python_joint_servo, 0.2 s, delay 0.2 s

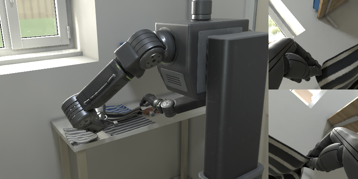R joints 26 29 -66 82 109 48 -64, 587 -105 892, 80 8 -60, 60 6 80, 0, tips 10 36 104, 17 40 105, 1 40 107, -10 38 102, -23 40 92. L joints 34 40 -75 79 -100 -32 155, 587 128 893, 70 -38 -61, -54 28 -79, 0, tips 14 -36 105, 18 -42 106, 7 -40 106, -11 -38 102, -23 -39 92. Torso joints 825. Base. Camera -655 707 1420, 82 -50 -29, -53 -85 -3
right.servo_j([0.449, 0.499, -1.147, 1.439, 1.897, 0.830, -1.115])
right.gripper.move(0.000)
right.move_thumb(0.010, 0.036, 0.104)
right.move_index(0.017, 0.040, 0.105)
right.move_middle(0.001, 0.040, 0.107)
right.move_ring(-0.010, 0.038, 0.102)
right.move_little(-0.023, 0.040, 0.092)
left.servo_j([0.600, 0.695, -1.303, 1.373, -1.738, -0.553, 2.700])
left.gripper.move(0.000)
left.move_thumb(0.014, -0.036, 0.105)
left.move_index(0.018, -0.042, 0.106)
left.move_middle(0.007, -0.040, 0.106)
left.move_ring(-0.011, -0.038, 0.102)
left.move_little(-0.023, -0.039, 0.092)
torso.move(0.825)
base.move(0.000, 0.000, 0.000)

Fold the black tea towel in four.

right.servo_j([0.384, 0.503, -1.168, 1.436, 1.839, 0.868, -1.074])
right.move_thumb(0.015, 0.059, 0.094)
right.move_index(0.015, 0.027, 0.099)
right.move_middle(0.004, 0.032, 0.102)
left.servo_j([0.561, 0.709, -1.355, 1.366, -1.804, -0.607, 2.755])
left.move_thumb(0.015, -0.060, 0.095)
left.move_index(0.016, -0.028, 0.100)
left.move_middle(0.004, -0.033, 0.102)
left.move_ring(-0.011, -0.039, 0.102)
